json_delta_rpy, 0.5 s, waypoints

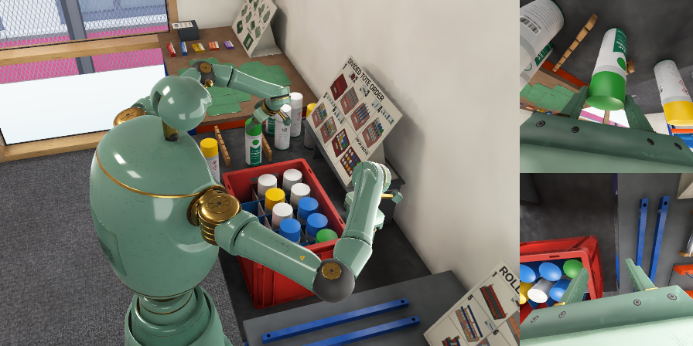R 419 -403 298, -1 1 -100, -20 -98 -1, 66. L 592 312 203, -14 54 -83, -97 -25 0, 63. Base. Camera -332 -957 1264, 46 61 -64, 80 -59 1

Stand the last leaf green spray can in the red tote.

{"right": {"position": {"x": -1.6, "y": 0.0, "z": 0.3}, "rotation": {"roll": 0.2, "pitch": -0.2, "yaw": 0.1}}, "left": {"position": {"x": -8.1, "y": -15.8, "z": 119.2}, "rotation": {"roll": 0.0, "pitch": 0.1, "yaw": -0.1}, "grip": 0.48}}
